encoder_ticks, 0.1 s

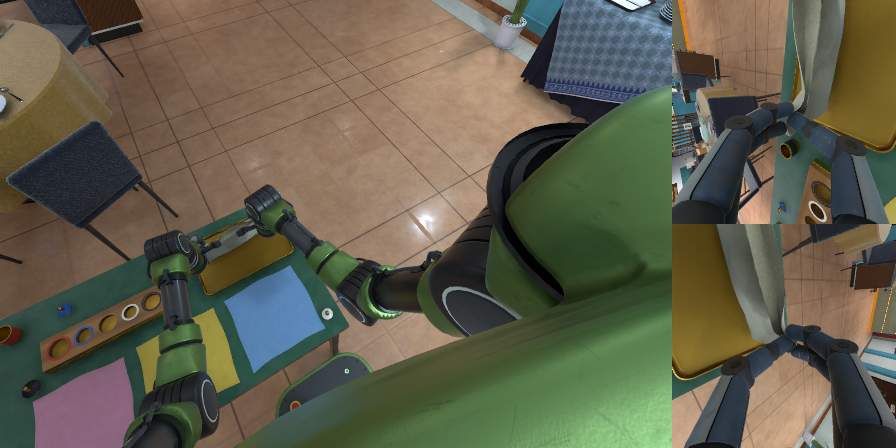R joints -14 15 76 3 -84 10, 656 -82 169, 71 11 -69, 70 0 72, 0, tips 0 1 144, 12 10 146, -12 14 143. L joints -10 14 77 4 -84 5, 658 107 170, 71 -13 -69, -69 1 -72, 0, tips 0 13 142, 12 2 145, -12 -3 142. Torso joints 817. Base. Head -32 60. Camera 91 -35 1006, 42 -27 -87, -53 -85 0
1891,2218,2914,2087,1091,2157,0,0,1,144,12,10,146,-12,14,143,1929,2211,2925,2097,1087,2103,0,0,13,142,12,2,145,-12,-3,142,817,0,0,2048,1684,2730

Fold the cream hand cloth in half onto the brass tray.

1891,2218,2914,2088,1090,2157,0,0,21,130,12,-10,137,-12,5,140,1929,2211,2924,2097,1086,2103,0,0,-4,134,12,19,136,-12,2,139,817,0,0,2048,1685,2731
